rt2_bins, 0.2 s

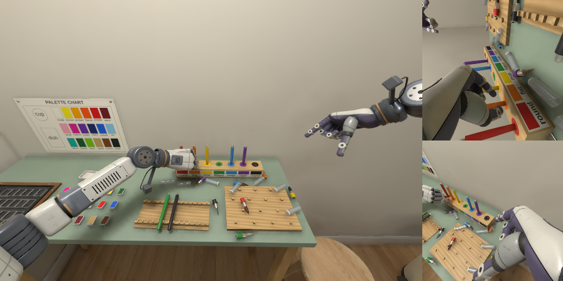R 587 -330 261, -26 56 -79, 95 31 -9, 72, tips 15 -12 123, 15 106 124, 6 44 74, -10 40 66, -21 39 60. L 695 89 81, 76 -19 -62, 20 98 -6, 11, tips 15 -28 125, 15 -65 126, 6 -44 73, -10 -40 66, -21 -40 58. Base. Camera 139 1 557, 84 1 -55, 1 -100 0

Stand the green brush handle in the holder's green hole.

0 128 128 128 128 128 128 64 128 128 128 128 128 128 128 128 128 128 128 128 128 128 128 112 135 132 131 158 128 227 128 128 128 128 128 128 128 128 128 128 128 128 128 129 129 128 128 128
